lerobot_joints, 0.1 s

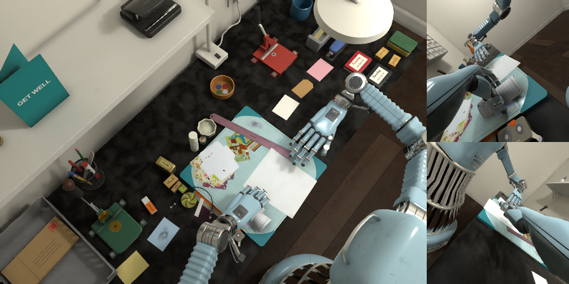R joints 13 67 5 79 122 -97 -94, 402 -362 763, 0 13 -99, 0 99 13, 54, tips 57 141 61, 29 204 86, 5 218 91, -20 206 88, -44 176 77. L joints 67 60 -64 119 95 -42 -31, 420 -25 774, 0 0 -100, 3 100 0, 55, tips 16 -54 128, 25 -125 127, 6 -126 127, -11 -122 123, -27 -124 106. Torso joints 254. Camera 328 245 1958, 27 -29 -92, -75 -66 -1
{"right_j1.pos": 13.1, "right_j2.pos": 67.4, "right_j3.pos": 5.1, "right_j4.pos": 79.2, "right_j5.pos": 121.8, "right_j6.pos": -97.0, "right_j7.pos": -94.0, "right_grip.pos": 50, "right_thumb_x.pos": 57.1, "right_thumb_y.pos": 140.6, "right_thumb_z.pos": 60.7, "right_index_x.pos": 29.1, "right_index_y.pos": 204.4, "right_index_z.pos": 86.3, "right_middle_x.pos": 4.6, "right_middle_y.pos": 217.9, "right_middle_z.pos": 91.4, "right_ring_x.pos": -19.8, "right_ring_y.pos": 206.3, "right_ring_z.pos": 87.8, "right_little_x.pos": -44.1, "right_little_y.pos": 175.6, "right_little_z.pos": 76.9, "left_j1.pos": 66.5, "left_j2.pos": 60.0, "left_j3.pos": -64.1, "left_j4.pos": 118.9, "left_j5.pos": 95.4, "left_j6.pos": -41.6, "left_j7.pos": -30.7, "left_grip.pos": 51, "left_thumb_x.pos": 15.9, "left_thumb_y.pos": -53.7, "left_thumb_z.pos": 127.7, "left_index_x.pos": 24.8, "left_index_y.pos": -124.8, "left_index_z.pos": 127.1, "left_middle_x.pos": 6.4, "left_middle_y.pos": -126.1, "left_middle_z.pos": 127.0, "left_ring_x.pos": -11.1, "left_ring_y.pos": -122.3, "left_ring_z.pos": 122.5, "left_little_x.pos": -27.4, "left_little_y.pos": -124.4, "left_little_z.pos": 106.3, "t1.pos": 254.5}

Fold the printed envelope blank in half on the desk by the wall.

{"right_j1.pos": 13.2, "right_j2.pos": 67.4, "right_j3.pos": 5.1, "right_j4.pos": 79.1, "right_j5.pos": 121.8, "right_j6.pos": -97.0, "right_j7.pos": -94.0, "right_grip.pos": 50, "right_thumb_x.pos": 57.8, "right_thumb_y.pos": 140.6, "right_thumb_z.pos": 61.2, "right_index_x.pos": 29.1, "right_index_y.pos": 204.2, "right_index_z.pos": 87.4, "right_middle_x.pos": 4.6, "right_middle_y.pos": 217.4, "right_middle_z.pos": 91.8, "right_ring_x.pos": -19.7, "right_ring_y.pos": 205.6, "right_ring_z.pos": 87.6, "right_little_x.pos": -44.1, "right_little_y.pos": 175.7, "right_little_z.pos": 76.8, "left_j1.pos": 66.4, "left_j2.pos": 60.0, "left_j3.pos": -64.1, "left_j4.pos": 118.7, "left_j5.pos": 95.7, "left_j6.pos": -41.6, "left_j7.pos": -31.0, "left_grip.pos": 41, "left_thumb_x.pos": 15.9, "left_thumb_y.pos": -60.7, "left_thumb_z.pos": 127.7, "left_index_x.pos": 24.8, "left_index_y.pos": -120.5, "left_index_z.pos": 127.1, "left_middle_x.pos": 6.4, "left_middle_y.pos": -122.8, "left_middle_z.pos": 127.0, "left_ring_x.pos": -11.1, "left_ring_y.pos": -119.3, "left_ring_z.pos": 122.5, "left_little_x.pos": -27.4, "left_little_y.pos": -122.4, "left_little_z.pos": 106.3, "t1.pos": 254.4}
